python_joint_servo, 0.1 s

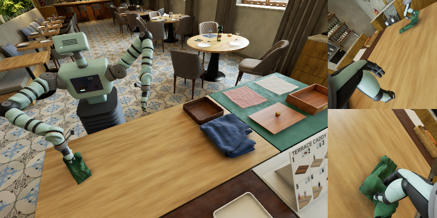R joints 89 48 -95 92 97 -65 64, 514 -126 53, -35 -15 -93, 86 34 -38, 6, tips 13 24 105, 18 44 106, 1 43 105. L joints 27 137 -50 143 73 -9 45, 325 361 181, 0 0 -100, -96 29 0, 48, tips 12 -9 105, 18 -70 105, 4 -70 105. Torso joints 242. Base. Camera 1218 313 853, -77 16 -62, 25 97 -6
right.servo_j([1.550, 0.844, -1.653, 1.608, 1.685, -1.139, 1.113])
right.gripper.move(0.006)
right.move_thumb(0.013, 0.024, 0.105)
right.move_index(0.018, 0.044, 0.106)
right.move_middle(0.001, 0.043, 0.105)
left.servo_j([0.475, 2.393, -0.866, 2.504, 1.266, -0.163, 0.791])
left.gripper.move(0.048)
left.move_thumb(0.012, -0.009, 0.105)
left.move_index(0.018, -0.070, 0.105)
left.move_middle(0.004, -0.070, 0.105)
torso.move(0.242)
base.move(0.000, 0.000, 0.000)

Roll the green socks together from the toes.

right.servo_j([1.566, 0.793, -1.657, 1.506, 1.878, -1.247, 0.999])
right.gripper.move(0.000)
right.move_thumb(0.018, 0.068, 0.082)
right.move_index(0.015, 0.017, 0.091)
right.move_middle(0.004, 0.031, 0.098)
left.servo_j([0.474, 2.394, -0.866, 2.504, 1.266, -0.162, 0.790])
left.gripper.move(0.049)
left.move_middle(0.004, -0.069, 0.105)
